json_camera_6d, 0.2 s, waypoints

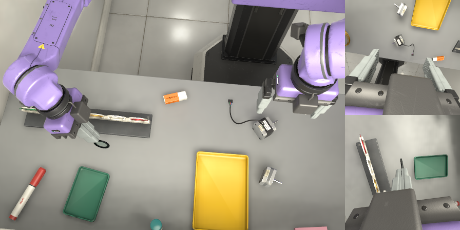R -183 48 835, 36 53 77, -17 85 -51, 0. L 223 -15 718, -1 37 93, -100 -9 3, 94. Camera 916, 1 -37 -93
{"right": {"position": [-0.183, 0.048, 0.835], "rotation": [0.918, -0.056, -0.393, -0.165, 0.846, -0.507], "gripper": 0.000}, "left": {"position": [0.223, -0.015, 0.718], "rotation": [-0.097, 0.926, -0.364, -0.995, -0.093, 0.030], "gripper": 0.094}}

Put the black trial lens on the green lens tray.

{"right": {"position": [-0.190, 0.074, 0.832], "rotation": [0.957, -0.053, -0.287, -0.164, 0.713, -0.681], "gripper": 0.000}, "left": {"position": [0.224, -0.015, 0.718], "rotation": [-0.097, 0.926, -0.364, -0.995, -0.093, 0.030], "gripper": 0.094}}
